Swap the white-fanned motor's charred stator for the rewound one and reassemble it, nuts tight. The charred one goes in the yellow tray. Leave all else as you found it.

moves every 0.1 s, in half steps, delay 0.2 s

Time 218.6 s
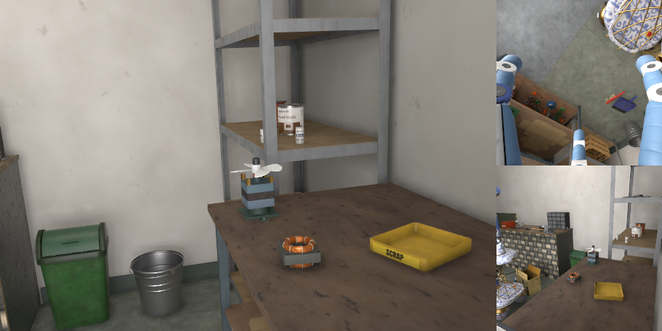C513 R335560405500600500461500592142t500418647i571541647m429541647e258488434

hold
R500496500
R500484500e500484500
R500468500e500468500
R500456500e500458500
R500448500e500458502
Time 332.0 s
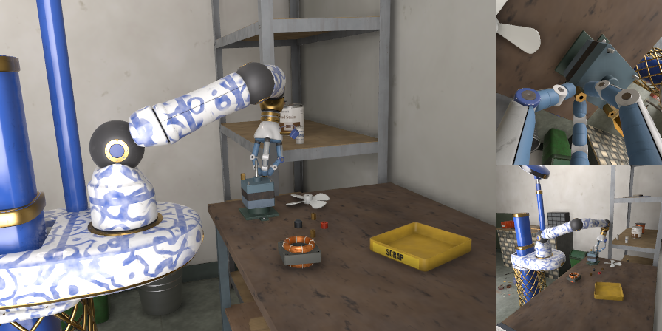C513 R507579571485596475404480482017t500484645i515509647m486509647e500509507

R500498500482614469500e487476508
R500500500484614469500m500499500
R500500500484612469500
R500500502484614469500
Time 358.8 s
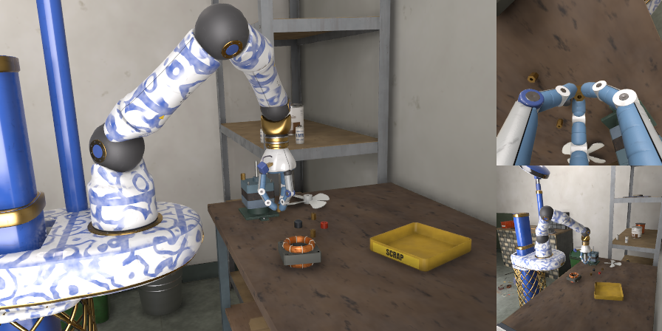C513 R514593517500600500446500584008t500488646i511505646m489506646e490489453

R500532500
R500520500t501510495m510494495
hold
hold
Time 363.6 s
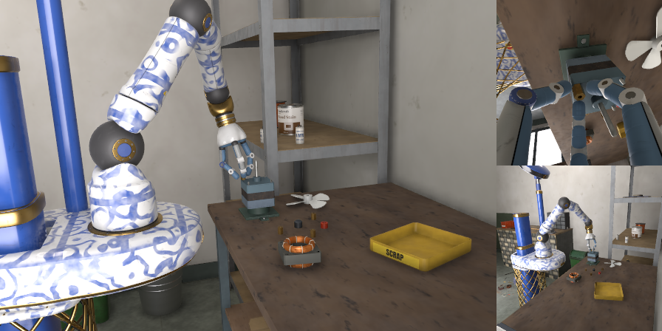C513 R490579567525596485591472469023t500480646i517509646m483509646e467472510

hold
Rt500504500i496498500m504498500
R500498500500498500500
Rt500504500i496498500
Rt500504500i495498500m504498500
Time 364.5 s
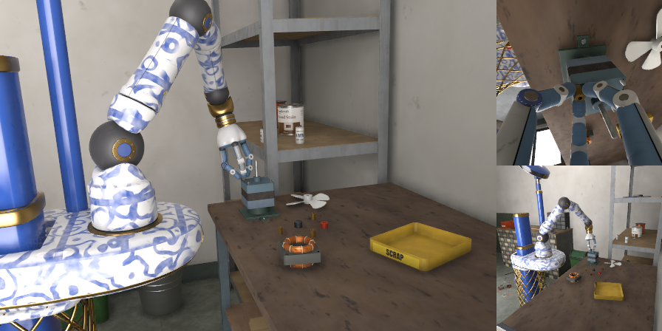C513 R490579567525596485592472472011t500487647i511507647m487507647e467472509

R500502500469390518500t500511494i485490490m516491490
R500500500469384518500t500515491i480488486m521489486e532518490
R500500500469384520500i481489487
R500498498467384519500i483489488
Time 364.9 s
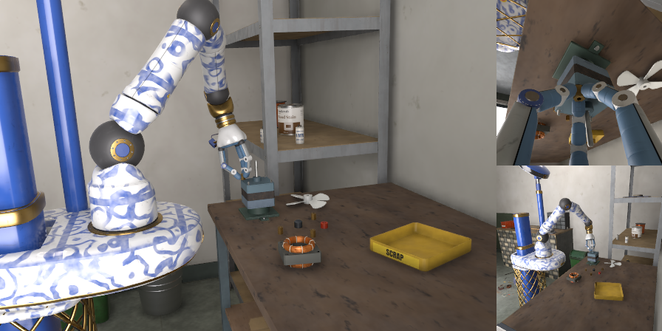C513 R490579567525596485587484546008t500488646i509506646m488505646e473475507

R500498500467384517500m521491487e530520490
R500498500469384518500
R500498498469384520500i484489489
R500498498467384519500e531524492
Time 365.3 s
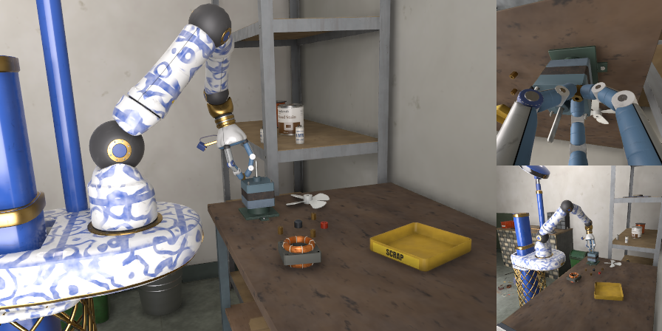C513 R490579567525596485522509597008t500487646i508505645m488504646e480479505

R500498498467384517500
R500498500467384517500e529528492
R500498500467384517500t500515491m520493488
R502498500467384519500
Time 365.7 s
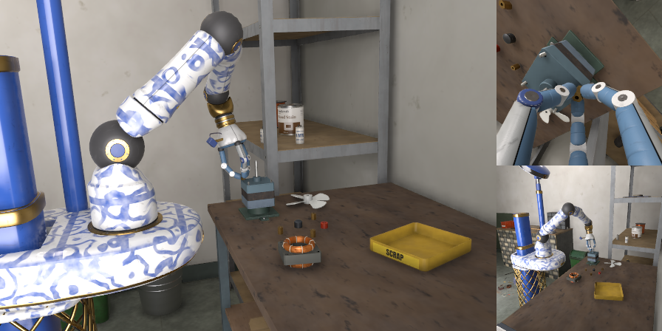C513 R489579567525596485441527576008t500487646i509505645m489504645e486484503

R502498500467384519500e525526496
R500500500469384518500t500516491m518494489
R500500500469382518500e523528495
R500500500467382517500i481488487m516493491
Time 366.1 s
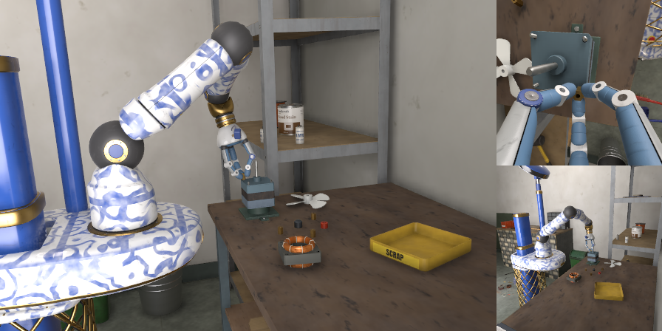C513 R490578567525596485403525499007t500487646i510505646m491505644e491489502

R500500500467384519500e521528497
R500500500469384518500
R500500500469384518500e518526499
R500500500469392516500t500514493i480487485
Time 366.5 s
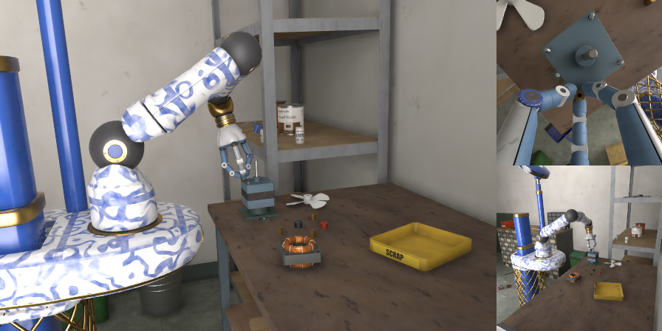C513 R490578567525596485438504422007t500489645i511506647m491506644e495495501

R502500500480430511500
hold
Rt500510495i482487487m513491493
R500500498498500500500t500508496i483488488m511492494
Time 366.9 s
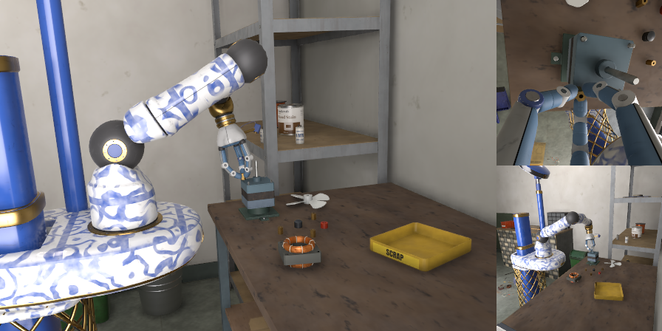C513 R490578567525596485485489402007t500490645i511506647m491507645e497498500

Rt500510495i481487487m513491493
Rt500509496i483489488m511493494
R500500500t500506497i488492492m508495496
R500500500500502498500t500502499i496497498m503498499
Rt500499500i501500500m499500500
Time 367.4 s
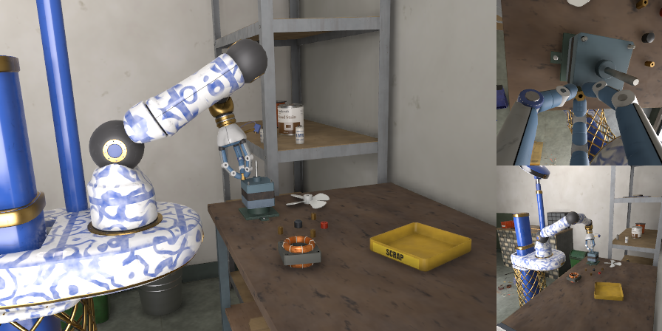C513 R490578567525596485485488402008t500489645i511506647m490506645e497498501

Rt500499500i501501500m499501500
R502500500502508498500t500498500i501501500m498501500
R500500500513546494500t500498500i502501500e498496500
R500500500524588485500t500496500i503502500m497501500
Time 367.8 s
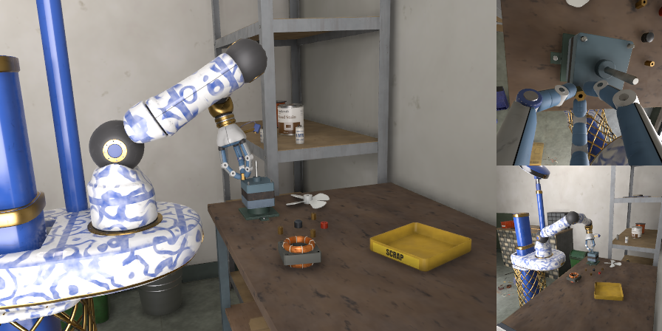C513 R490578567525596485482489402012t500487646i513507648m488508646e497498501

R500500500529608482500i502501499e486478502
R498500500531614482500t500499499m498501499
R500500500531614482500t500501500i502501500e484476502
R500498498531612482500t500499501i502501500m499500501
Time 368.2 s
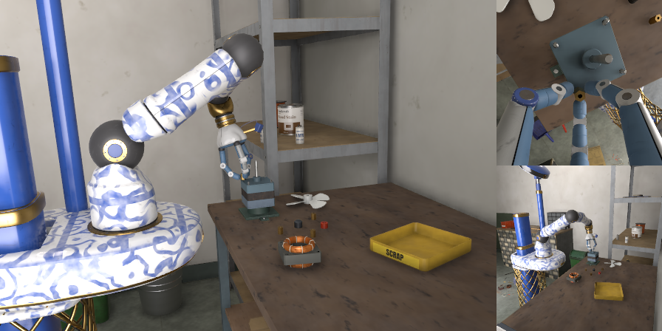C513 R490579567525596485422511438018t500483645i515508647m486509646e494494501

R500498500531612480500m499500501e479476503
R498500500531614480500t500498501m499500501
R498500500531614482500
R500498500531614482500t500499500m499500500e479476507
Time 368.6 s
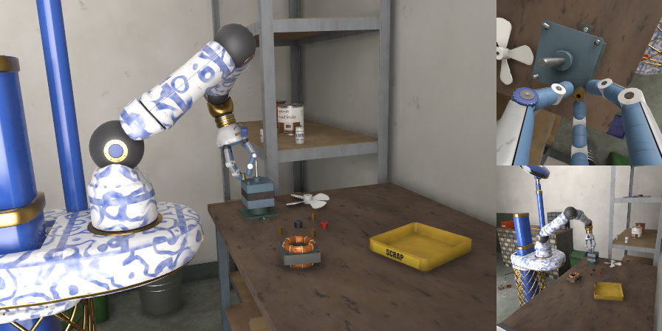C513 R490579567526595485406528519020t500483646i517509647m485509646e490488502

R500498500531612482500t500499500
R500500500531612482500
R500500500531614482500e475478508
R500500500531614482500
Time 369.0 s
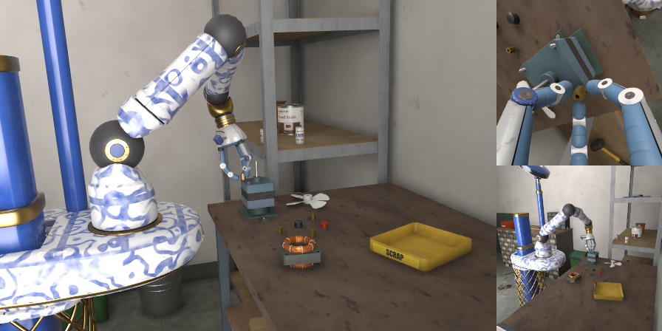C513 R490579567525596485456525586021t500481646i517509647m484509646e484483504

R500500500531614482500
R500498500531612482500e473480508
R500498500531612482500
R500500500531612482500
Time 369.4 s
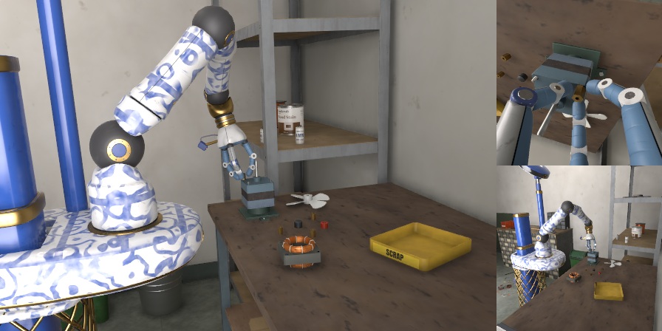C513 R490579567525596485538505593022t500481646i517509647m484509646e478478506

R500498500531614480500e473484508
R500498500531614482500
R500500500531612482500
R500500500531612482500
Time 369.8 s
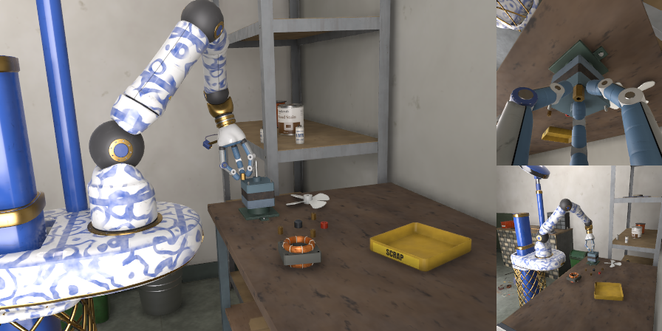C513 R490579567525596485592481533022t500481646i517509647m484509646e473475508

R500500500531612482500e475488508
R502498498529606482500
R500498498518568488500
R498498500507526495500
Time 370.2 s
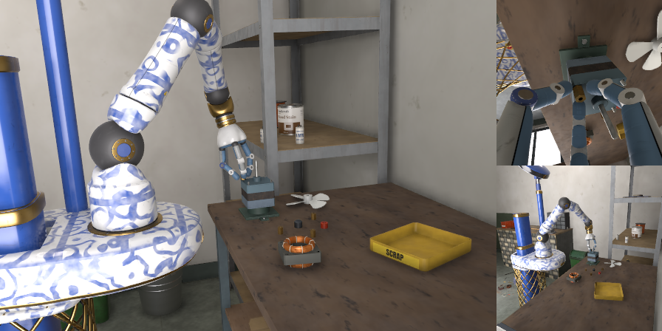C513 R490579567525596485583471452022t500481646i517509647m484509646e467472510

R500500500
hold
Rt500502500i497498499m502499500
R500500500500498502500t500504500i495497499m504498500
Rt500504500
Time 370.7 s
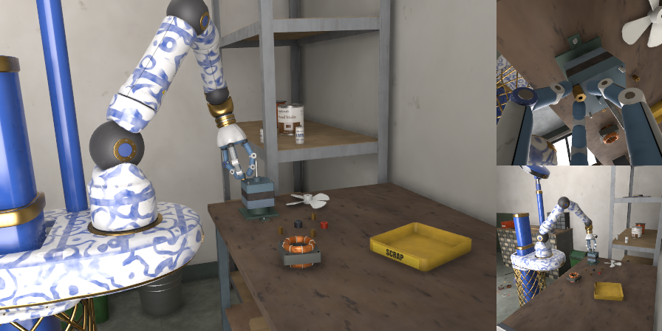C513 R490579567525596485576471442021t500482646i517509647m484509646e466471510

R500500500498498500500t500504500i496498500m504498500
R500500500498490500500t500504500i496498500m504498500
R500500500487452508500t500504500i496498500m504498500
R500498500476410515500t500501500i499500500m501500500e526510490
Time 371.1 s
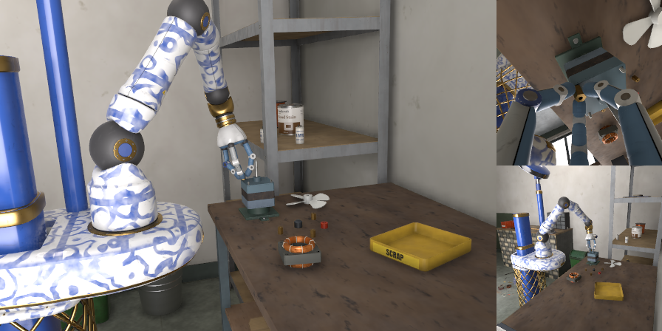C513 R490579567525596485578471445012t500486646i512507647m487507647e466471510

R500500500469390518500t500503498i495497497m506497497
R500500500469384520500t500507496i490493494m512494493
R500500500469384520500t500511494i487491491m515492490e532516488
R500500500469382520500t500510495i488492492m515493491
